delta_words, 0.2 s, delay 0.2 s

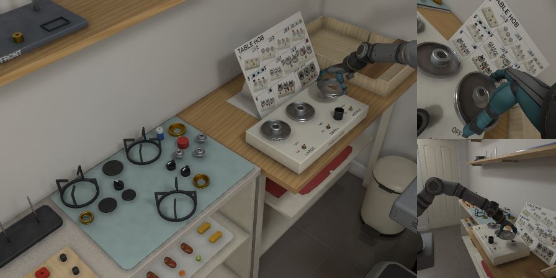R 440 1024 1438, -1 100 1, -69 -1 72, 81, tips 12 -21 98, 18 96 100, 4 96 102. Base. Camera 1159, -2 66 75, 100 3 0

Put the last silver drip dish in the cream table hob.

R left 19 near 4t500505502i500491504m500493501 B500500500
